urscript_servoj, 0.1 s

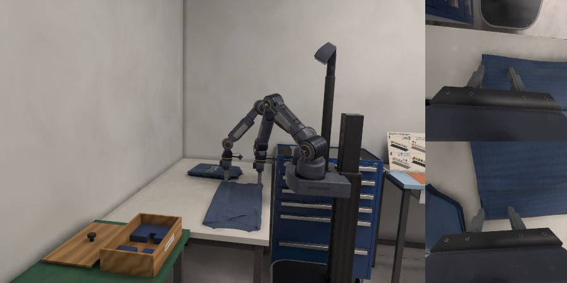R joints -24 64 -22 80 0 42 13, 544 -90 46, 0 0 -100, 0 100 0, 50. L joints -45 63 -2 104 -25 30 68, 333 -89 45, 0 0 -100, 0 100 0, 51. Torso joints 572. Base. Camera 282 1854 614, 18 -97 -17, -98 -18 2
servoj([-0.4143, 1.1248, -0.3803, 1.3991, -0.0027, 0.7305, 0.2307]) # right
rq_move(139) # right
servoj([-0.7891, 1.1014, -0.0436, 1.8134, -0.4430, 0.5176, 1.1799]) # left
rq_move(138) # left
set_torso([0.572])
set_base([0.000, 0.000, 0.0000])

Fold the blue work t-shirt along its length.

servoj([-0.4101, 1.1399, -0.3775, 1.3949, -0.0014, 0.7201, 0.2320]) # right
rq_move(132) # right
servoj([-0.7849, 1.1182, -0.0486, 1.8090, -0.4460, 0.5044, 1.1786]) # left
rq_move(131) # left
